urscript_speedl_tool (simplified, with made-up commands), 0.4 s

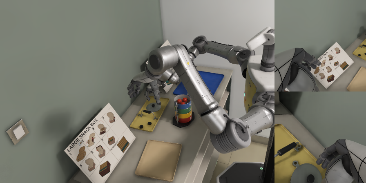R -52 1103 1484, 1 100 0, -97 1 23, 48, tips 13 19 134, 26 83 136, 7 83 135, -11 43 71. L -52 603 831, 0 100 1, 78 0 -62, 104, tips 9 10 133, 25 -112 135, 6 -113 135, -11 -113 131. Base. Camera 1995, -9 56 82, 99 15 0

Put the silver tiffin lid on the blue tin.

right: speedl(in_tool([-0.013, 0.012, 0.057, 0.01, -0.01, 0.05]), a=5)
right: rq_move(136)
right: set_thumb([0.000, 0.000, 0.000])
right: set_index([0.000, 0.000, 0.000])
right: set_middle([0.000, 0.000, 0.000])
right: set_ring([0.000, 0.000, 0.000])
left: speedl(in_tool([0.000, -0.001, 0.000, 0.00, 0.00, 0.00]), a=5)
left: rq_move(0)
left: set_thumb([0.000, 0.000, 0.000])
left: set_index([0.000, 0.000, 0.000])
left: set_middle([0.000, 0.000, 0.000])
left: set_ring([0.000, 0.000, 0.000])
set_base([0.000, 0.000, 0.000])
